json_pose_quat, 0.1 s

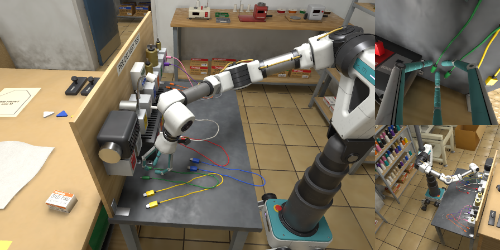R 720 43 17, 39 -4 -92, 11 99 0, 29, tips 0 -22 200, 17 10 198, -19 11 200. Base. Camera 561 629 740, 3 -77 -64, -100 -4 1
{"arm": {"position": [0.720, 0.043, 0.017], "rotation": [0.197, 0.054, 0.979, -0.009], "gripper": 0.029, "thumb": [0.000, -0.022, 0.200], "index": [0.017, 0.010, 0.198], "middle": [-0.019, 0.011, 0.200]}, "base": [0.000, 0.000, 0.000]}

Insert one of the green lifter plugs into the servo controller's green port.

{"arm": {"position": [0.721, 0.041, 0.012], "rotation": [0.198, 0.054, 0.979, -0.010], "gripper": 0.030, "thumb": [0.000, -0.021, 0.200], "index": [0.018, 0.010, 0.200], "middle": [-0.018, 0.010, 0.200]}}
